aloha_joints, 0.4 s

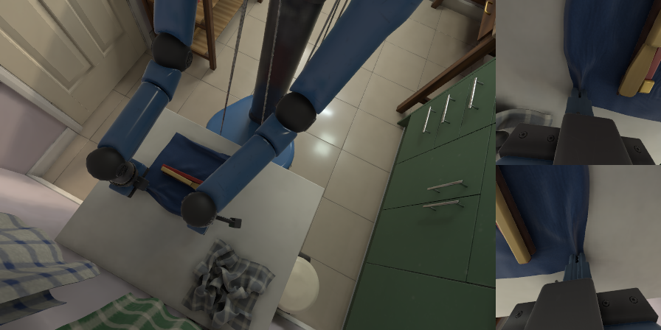R joints -5 27 66 0 -93 -85, 593 -173 793, 0 0 -100, 100 0 0, 3. L joints -17 30 61 0 -91 -72, 588 58 793, 1 0 -100, -100 -1 -1, 2. Torso joints 678. Base. Camera 605 140 1521, -30 -6 -95, -45 89 8
[-0.302, 0.528, 1.058, -0.001, -1.582, -1.264, 0.03, -0.084, 0.469, 1.155, -0.001, -1.623, -1.492, 0.03, 0.678, 0.000, 0.000, 0.000]

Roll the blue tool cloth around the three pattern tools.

[-0.301, 0.518, 1.063, 0.001, -1.582, -1.264, 0.06, -0.084, 0.458, 1.161, -0.001, -1.621, -1.491, 0.00, 0.678, 0.000, 0.000, 0.000]
